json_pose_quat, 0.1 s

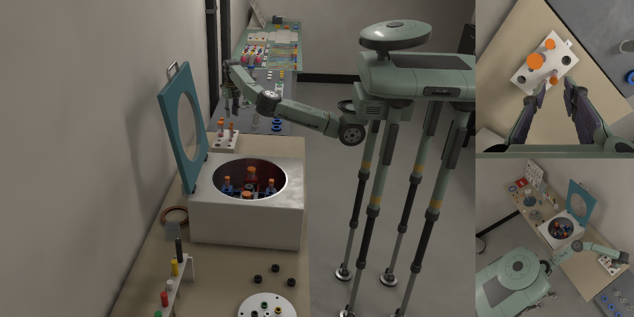R 778 -317 178, 0 1 -100, -71 -71 -1, 33. Base. Camera 501 1542 1036, 11 -85 -52, -99 -13 0
{"arm": {"position": [0.778, -0.317, 0.178], "rotation": [0.003, -0.923, 0.384, -0.001], "gripper": 0.033}, "base": [0.000, 0.000, 0.000]}

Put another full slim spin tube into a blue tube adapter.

{"arm": {"position": [0.778, -0.316, 0.174], "rotation": [0.003, -0.924, 0.383, -0.001]}}
